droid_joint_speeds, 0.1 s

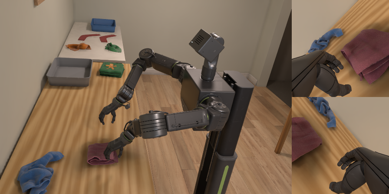R joints 97 54 -123 117 -140 47 -104, 507 -194 97, 0 0 -100, 98 20 0, 39, tips 12 13 104, 18 65 105, 4 65 105, -11 66 102, -23 67 92. L joints 98 26 -129 116 38 -63 112, 479 71 70, -1 0 -100, -100 2 1, 39, tips 13 -14 104, 18 -65 105, 3 -65 105, -10 -65 102, -23 -67 92. Torso joints 737. Base. Camera 551 1151 964, -16 -88 -46, -99 13 10

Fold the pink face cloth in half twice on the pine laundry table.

[0.00, 0.00, 0.00, 0.00, 0.00, 0.00, 0.00, 0.51, 0.000, 0.000, 0.000, 0.000, 0.000, 0.000, 0.000, 0.000, 0.000, 0.000, 0.000, 0.000, 0.000, 0.000, 0.000, -0.04, 0.24, 0.10, 0.00, -0.05, 0.32, -0.49, 0.51, 0.000, 0.000, 0.000, 0.000, 0.000, 0.000, 0.000, 0.000, 0.000, 0.000, 0.000, 0.000, 0.000, 0.000, 0.000, 0.002, 0.000, 0.000, 0.00]
